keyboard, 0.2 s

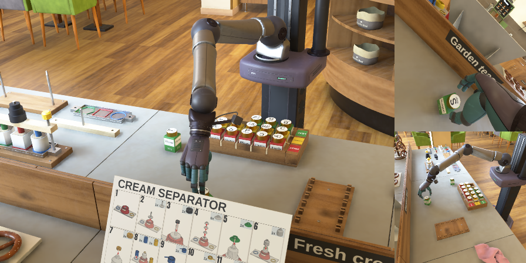R -21 782 1117, 0 100 0, -24 0 -97, 58, tips 15 10 125, 24 83 126, 6 84 125, -10 40 66, -22 39 59. Base. Camera 881, -2 48 88, 100 5 0

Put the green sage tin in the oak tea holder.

-
